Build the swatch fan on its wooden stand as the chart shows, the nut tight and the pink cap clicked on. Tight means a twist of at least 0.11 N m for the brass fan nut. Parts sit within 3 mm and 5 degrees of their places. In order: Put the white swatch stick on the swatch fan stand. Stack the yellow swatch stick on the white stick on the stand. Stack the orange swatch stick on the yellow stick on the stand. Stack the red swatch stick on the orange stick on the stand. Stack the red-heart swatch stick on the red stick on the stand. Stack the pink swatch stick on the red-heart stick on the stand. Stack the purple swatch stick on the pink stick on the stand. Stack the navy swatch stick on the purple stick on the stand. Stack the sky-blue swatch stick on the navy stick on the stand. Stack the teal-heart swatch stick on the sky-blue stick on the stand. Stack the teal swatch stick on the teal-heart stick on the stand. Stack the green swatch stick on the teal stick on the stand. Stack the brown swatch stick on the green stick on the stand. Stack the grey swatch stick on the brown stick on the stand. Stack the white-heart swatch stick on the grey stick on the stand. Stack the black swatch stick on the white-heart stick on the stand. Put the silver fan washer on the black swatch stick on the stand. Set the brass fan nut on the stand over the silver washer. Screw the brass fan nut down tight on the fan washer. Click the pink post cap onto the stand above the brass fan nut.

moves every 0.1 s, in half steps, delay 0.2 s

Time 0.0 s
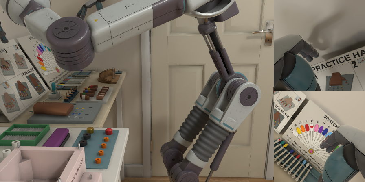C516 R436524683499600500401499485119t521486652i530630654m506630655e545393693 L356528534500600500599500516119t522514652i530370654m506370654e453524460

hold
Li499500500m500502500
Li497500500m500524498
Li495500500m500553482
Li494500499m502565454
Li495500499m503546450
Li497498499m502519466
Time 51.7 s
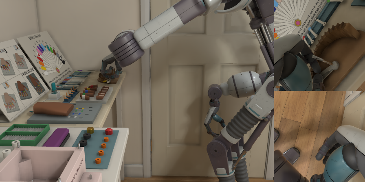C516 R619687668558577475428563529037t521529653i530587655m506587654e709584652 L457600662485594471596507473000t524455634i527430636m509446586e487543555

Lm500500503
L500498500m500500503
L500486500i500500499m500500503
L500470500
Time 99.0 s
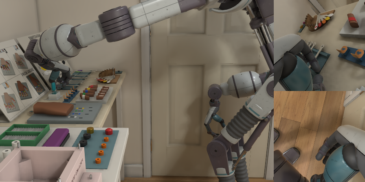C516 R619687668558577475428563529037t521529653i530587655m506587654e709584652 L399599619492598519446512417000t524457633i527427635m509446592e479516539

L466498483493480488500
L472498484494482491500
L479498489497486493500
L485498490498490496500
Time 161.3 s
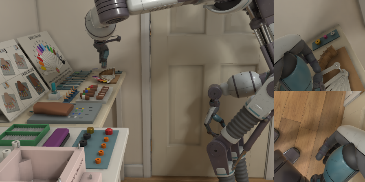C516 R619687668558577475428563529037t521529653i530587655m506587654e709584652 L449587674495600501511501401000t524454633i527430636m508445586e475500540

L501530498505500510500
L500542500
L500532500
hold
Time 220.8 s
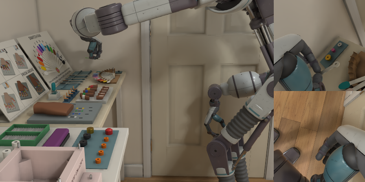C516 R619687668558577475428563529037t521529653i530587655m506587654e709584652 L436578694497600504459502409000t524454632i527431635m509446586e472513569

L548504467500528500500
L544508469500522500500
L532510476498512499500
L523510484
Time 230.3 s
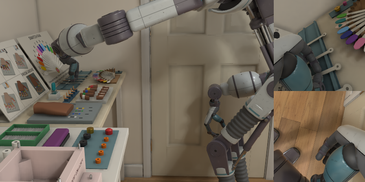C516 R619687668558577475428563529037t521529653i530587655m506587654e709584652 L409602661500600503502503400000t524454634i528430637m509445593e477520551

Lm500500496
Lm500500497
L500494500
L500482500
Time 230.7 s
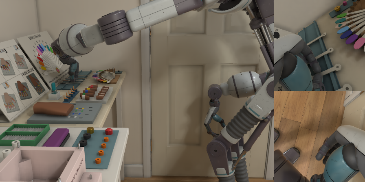C516 R619687668558577475428563529037t521529653i530587655m506587654e709584652 L409602661500600503502503400000t524455633i527431636m509446588e477520551

L503466502
L509452504499502502500
L519440508499508502500e494470487
L531428515500514500500e493464488
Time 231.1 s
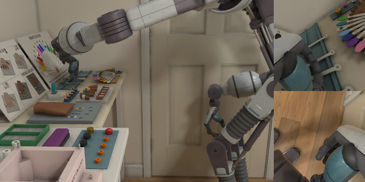C516 R619687668558577475428563529037t521529653i530587655m506587654e709584652 L409598661500600503502503400000t524455633i527431636m509446586e477519550

L547428523500520500500
L560438529499528502500
L565456533499534502500
L563476532500538500500
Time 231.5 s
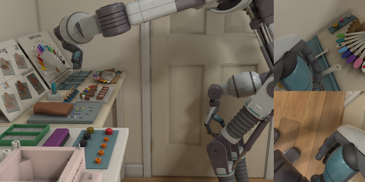C516 R619687668558577475428563529037t521529653i530587655m506587654e709584652 L416584664499600503492503400000t524455633i527431636m509446586e475512547

L561492530500538500500
L560498529500538500500e494502527
L561498530500538500500e494500532
L560496529500536500500e495504533
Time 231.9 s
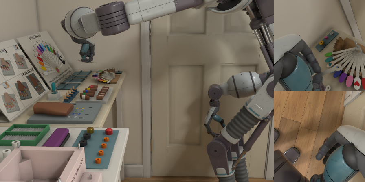C516 R619687668558577475428563529037t521529653i530587655m506587654e709584652 L429577671498600503466502406000t524455633i527431636m509446586e474512550

L557496530502536501500e495506533
L554500528502534501500
L550500526500528500500
L549502524500522500500
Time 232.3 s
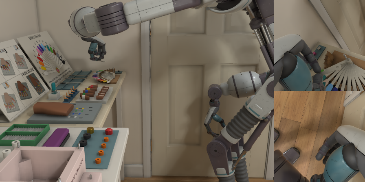C516 R619687668558577475428563529037t521529653i530587655m506587654e709584652 L442577678497600505442502419000t524455633i527431636m509446586e473512556

L541508522500514500500
L531512515
L518510509498502499500
L508504503
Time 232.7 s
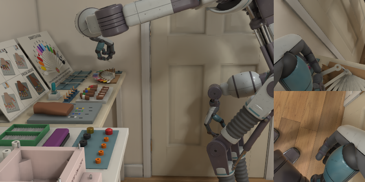C516 R619687668558577475428563529037t521529653i530587655m506587654e709584652 L452577683497600505429502430000t524455633i527431636m509446586e473514561

hold
hold
hold
L498512499502498501500
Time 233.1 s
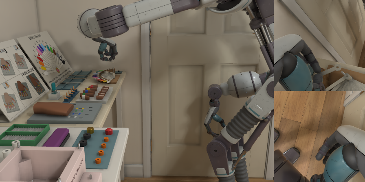C516 R619687668558577475428563529037t521529653i530587655m506587654e709584652 L455578684498600505428502431000t524455633i527431636m509446586e473515562

L497522498
L498526499500498500500t501496499m500500499e501504498
L499520502
L502516501
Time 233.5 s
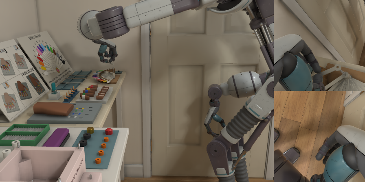C516 R619687667558577475428563529037t521529653i530587655m506587654e709584652 L454582684497600505429502430000t524455633i527431636m509446586e473516562

L503514499
L500510500
L498506499
L500504500
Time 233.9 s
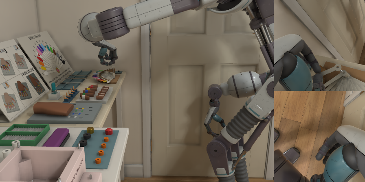C516 R619687668558577475428563529037t521529653i530587655m506587654e709584652 L455585684497600505429502430000t524455634i527431636m509446586e474517562

L502504501
L501502503
L497502501
hold
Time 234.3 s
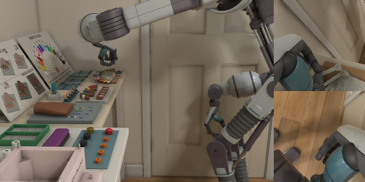C516 R619687668558577475428563529037t521529653i530587655m506587654e709584652 L455586684497600505429502430000t524455634i527431636m509446586e474518562

L499502497
hold
L503502499
hold
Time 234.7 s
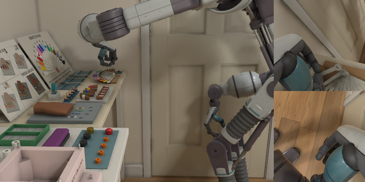C516 R619687668558577475428563529037t521529653i530587655m506587654e709584652 L454586684497600505429502430000t524455634i527431636m509446586e474518563

L502502501
L500504500
L498506499
hold
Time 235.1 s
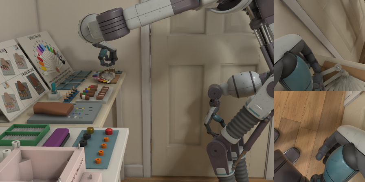C516 R619687668558577475428563529037t521529653i530587655m506587654e709584652 L455587684497600505429502430000t524455634i527431636m509446586e474518563

hold
hold
L500504500502502497500
L499512502503504492500
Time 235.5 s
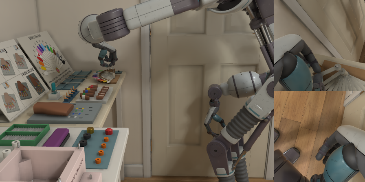C516 R619687668558577475428563529037t521529653i530587655m506587654e709584652 L454587684497600505429502430000t524455634i527431636m509446586e474518563

L499526502503504492500
L500536500503502495500
L500528500
L500512500
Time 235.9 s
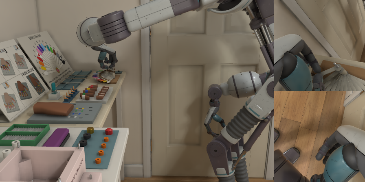C516 R619687668558577475428563529037t521529653i530587655m506587654e709584652 L455591684502600507428506431000t524455634i527431636m509446586e475521564

L500500500500500500500
hold
hold
Lt501497498i500502499
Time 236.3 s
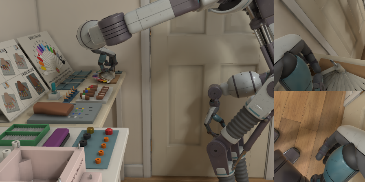C516 R619687668558577475428563529037t521529653i530587655m506587654e709584652 L455594684503600508428507431000t524455634i527431636m509446586e475523565

Lt500499500i500501500
Lt500501500i500499500
hold
Lt500502500i500498500
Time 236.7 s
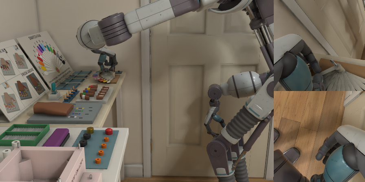C516 R619687668558577475428563529037t521529653i530587655m506587654e709584652 L455594684503600507428507431000t524455634i527431636m509446586e475523565

Lt500503500i499496500m500500503
Lt500501500m500500505
Lm500500505
L500498500m499500504
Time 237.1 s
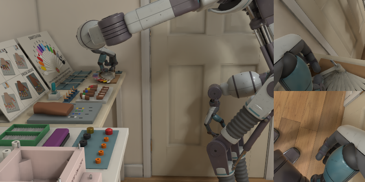C516 R619687668558577475428563529037t521529653i530587655m506587654e709584652 L455594684503600507428507431000t524457634i527428636m509446587e475523565

L500484500t500500499
L498468499e493480496
L494448498500496500500e492470490
L488440497500492500500i500501499e492470487
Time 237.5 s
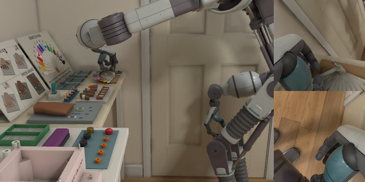C516 R619687668558577475428563529037t521529653i530587655m506587654e709584652 L455591684503600508428507431000t524457633i527426636m508446592e475523564

L470448495498482499500
L453468488498470499500
L439484487498464499500
L438496486498464499500
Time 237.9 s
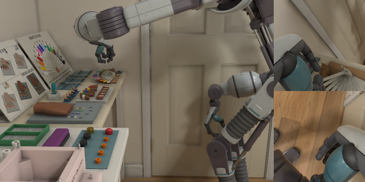C516 R619687667558577475428563529037t521529653i530587655m506587654e709584652 L450580683502600507435507424000t524457633i527427635m508446592e474517562

L438502486497464501500
L438502486497462501500
L437500487497462501500e501488484
L437502487499462502500e498482484
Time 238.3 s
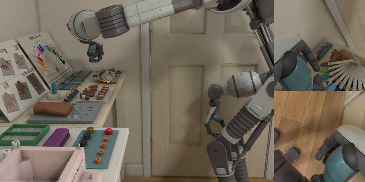C516 R619687668558577475428563529037t521529653i530587655m506587654e709584652 L436579680501600505458505409000t524457633i527427635m508446592e474515557

L435504486499462502500
L436510485498464499500
L438528486500468500500
L441552488499472502500
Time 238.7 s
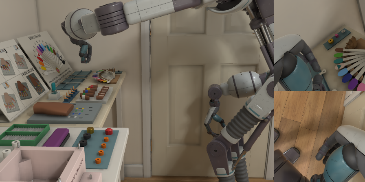C516 R619687667558577475428563529037t521529653i530587655m506587654e709584652 L422580677500600504485504401000t524457633i527427635m508446592e473512555

L456566490499484502500
L473564494
L485554497
L491536499e502510511
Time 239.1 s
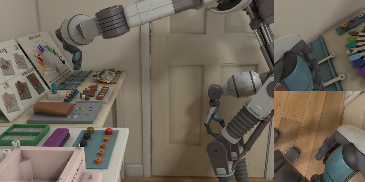C516 R619687668558577475428563529037t521529653i530587655m506587654e709584652 L411592674500600503501503400000t524457633i527427635m508446592e474517558

L496518499500498500500
hold
hold
hold
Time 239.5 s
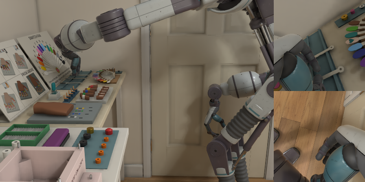C516 R619687668558577475428563529037t521529653i530587655m506587654e709584652 L409597674500600503502503400000t524457633i527427635m508446592e475519560

L502508501499502502500
L502514501
L503518502
L502516501
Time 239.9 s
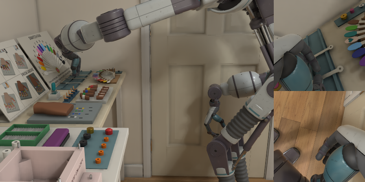C516 R619687667558577475428563529037t521529653i530587655m506587654e709584652 L410598674500600503501503400000t524457633i527427635m508446592e475519560

L500514500
L498510499
hold
L500504500
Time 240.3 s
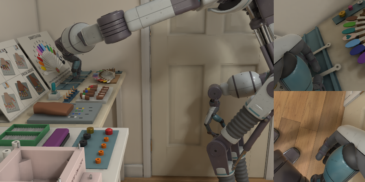C516 R619687668558577475428563529037t521529653i530587655m506587654e709584652 L410601674500600503501503400000t524457633i527427635m508446592e475521561

hold
hold
hold
Lt500499500i500502500
